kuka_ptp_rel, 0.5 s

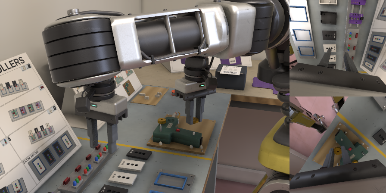R joints 58 18 -87 124 -120 100 125, 251 -14 74, 0 0 -100, 38 92 0, 23. L joints 92 73 -110 127 79 -75 150, 329 286 101, 0 0 -100, 100 10 0, 41. Torso joints 419. Base. Camera -163 810 495, 54 -76 -36, -82 -58 -1

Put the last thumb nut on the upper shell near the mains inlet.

R: PTP_REL {A1 5.91, A2 -5.27, A3 -6.94, A4 -2.58, A5 2.66, A6 -5.42, A7 -36.68}
R: GRIP(13.1)
L: PTP_REL {A1 0.02, A2 0.04, A3 0.01, A4 -0.04, A5 0.05, A6 0.00, A7 -0.09}
